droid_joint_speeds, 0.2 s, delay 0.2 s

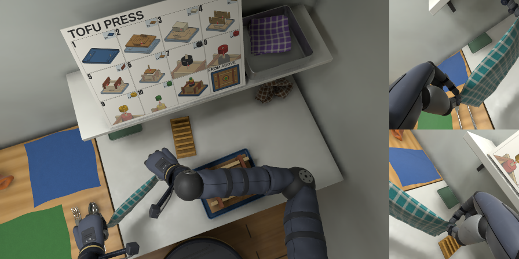R joints 61 30 -63 114 41 -82 46, 524 -36 267, 4 2 -100, 90 43 5, 0, tips 16 40 123, 16 54 124, 7 45 63, -10 43 56, -22 42 51. L joints 74 55 -82 140 40 -91 86, 433 167 267, 5 0 -100, -100 -5 -5, 0, tips 15 -40 123, 17 -54 124, 7 -45 63, -10 -43 56, -22 -42 51. Torso joints 796. Base. Camera 347 -74 1180, 27 -12 -96, -38 -93 1

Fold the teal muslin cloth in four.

[0.01, -0.30, -0.13, -0.57, 0.02, 0.32, -0.36, 1.00, 0.000, 0.000, 0.000, 0.000, 0.000, 0.000, 0.000, 0.000, 0.000, 0.000, 0.000, 0.000, 0.000, 0.000, 0.000, -0.10, 0.07, -0.23, -0.09, -0.23, 0.09, 0.19, 1.00, 0.000, 0.000, 0.000, 0.000, 0.000, 0.000, 0.000, 0.000, 0.000, 0.000, 0.000, 0.000, 0.000, 0.000, 0.000, 0.001, 0.000, 0.000, 0.00]
